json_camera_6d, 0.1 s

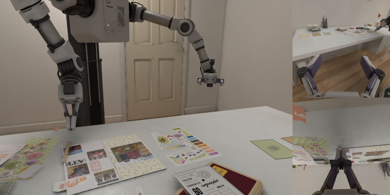R -230 85 637, 15 90 -40, 97 -6 23, 0. L 333 -73 1075, -25 32 -91, -97 -6 25, 96. Camera 291, 0 -97 -26
{"right": {"position": [-0.230, 0.085, 0.637], "rotation": [-0.184, 0.422, 0.888, 0.971, -0.061, 0.231], "gripper": 0.000}, "left": {"position": [0.333, -0.073, 1.075], "rotation": [-0.023, -0.944, -0.329, -0.967, -0.063, 0.248], "gripper": 0.096}}

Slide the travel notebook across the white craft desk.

{"right": {"position": [-0.191, 0.091, 0.602], "rotation": [-0.230, 0.428, 0.874, 0.952, -0.087, 0.293], "gripper": 0.001}, "left": {"position": [0.333, -0.073, 1.075], "rotation": [-0.024, -0.945, -0.327, -0.967, -0.062, 0.248], "gripper": 0.096}}
